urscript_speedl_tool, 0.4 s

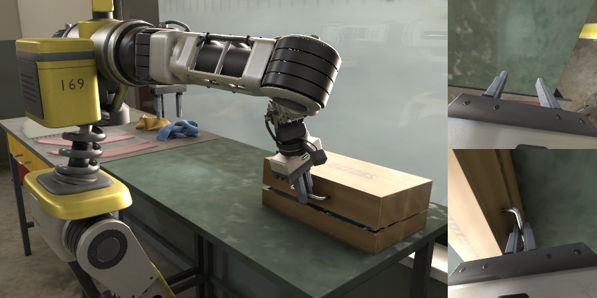R 175 362 870, 26 94 20, -74 33 -58, 8. L -178 276 1344, 0 100 0, -83 0 -56, 60. Base. Camera 1207, 0 28 96, 100 1 0

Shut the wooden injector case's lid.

speedl(in_tool([0.000, 0.006, 0.011, 0.00, 0.00, 0.00]), a=5) # right
rq_move(244) # right
speedl(in_tool([0.000, 0.000, 0.000, 0.00, 0.00, 0.00]), a=5) # left
rq_move(117) # left
set_base([0.000, 0.000, 0.000])
